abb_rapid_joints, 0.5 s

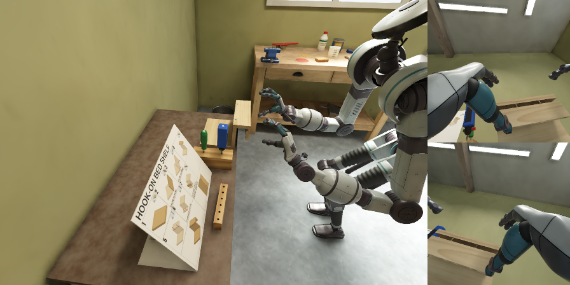R joints 21 13 -10 124 -16 17 34, 632 -84 141, 89 45 -2, 4 -2 100, 112, tips 21 -8 153, 30 124 155, 6 124 154. L joints 17 19 -1 122 -12 26 47, 617 171 129, 84 -54 1, -6 -11 -99, 112, tips 21 8 153, 30 -124 155, 6 -124 154. Torso joints 371. Base. Camera 767 1034 727, 10 -78 -62, -99 -14 1
T_ROB_R: MoveAbsJ [20.7,12.8,-9.5,124.2,-15.7,17.0,34.1], vmax, fine, tool0;
T_ROB_R: g_MoveTo 112.0;
T_ROB_R: Set_thumb [21.2,-8.0,153.5];
T_ROB_R: Set_index [29.7,124.5,154.7];
T_ROB_R: Set_middle [5.6,124.4,154.4];
T_ROB_L: MoveAbsJ [17.3,18.8,-0.8,121.7,-12.3,26.0,47.4], vmax, fine, tool0;
T_ROB_L: g_MoveTo 112.3;
T_ROB_L: Set_thumb [20.9,8.4,153.3];
T_ROB_L: Set_index [30.1,-124.5,154.5];
T_ROB_L: Set_middle [5.7,-124.2,154.2];
Set_torso [371.0];
Set_base [0.0,0.0,0.0];

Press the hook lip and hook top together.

T_ROB_R: MoveAbsJ [24.1,9.6,-9.9,117.8,-17.0,20.4,30.8], vmax, fine, tool0;
T_ROB_R: g_MoveTo 112.3;
T_ROB_R: Set_thumb [20.3,-8.3,152.9];
T_ROB_R: Set_index [30.5,124.0,154.8];
T_ROB_R: Set_middle [5.5,124.2,154.1];
T_ROB_L: MoveAbsJ [22.4,14.9,-1.3,116.1,-16.9,27.1,39.7], vmax, fine, tool0;
T_ROB_L: Set_thumb [21.0,8.3,153.3];
T_ROB_L: Set_index [30.0,-124.4,154.5];
T_ROB_L: Set_middle [5.8,-124.4,154.2];
